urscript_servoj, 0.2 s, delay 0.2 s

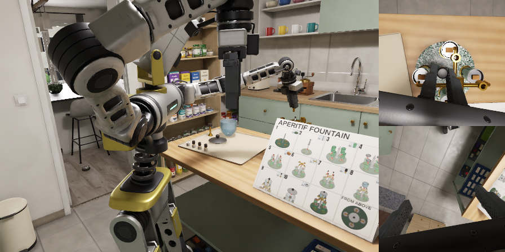R joints 159 54 -120 98 -49 113 -138, 330 -289 462, 0 0 -100, 0 100 0, 110. L joints 88 54 -65 57 -117 94 38, 569 509 269, 25 21 -94, 64 -77 0, 17. Torso joints 480. Base. Camera 362 -798 555, -23 93 -29, 97 23 -5
servoj([2.7733, 0.9432, -2.0950, 1.7145, -0.8475, 1.9711, -2.4043]) # right
rq_move(0) # right
servoj([1.5386, 0.9346, -1.1297, 1.0001, -2.0395, 1.6445, 0.6630]) # left
rq_move(216) # left
set_torso([0.480])
set_base([0.000, 0.000, 0.0000])

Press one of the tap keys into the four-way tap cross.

servoj([2.7734, 0.9443, -2.0953, 1.7148, -0.8472, 1.9716, -2.4045]) # right
servoj([1.5547, 0.7820, -1.1447, 0.7283, -2.0510, 1.5206, 0.4508]) # left
rq_move(222) # left
set_base([0.000, 0.000, -0.0003])
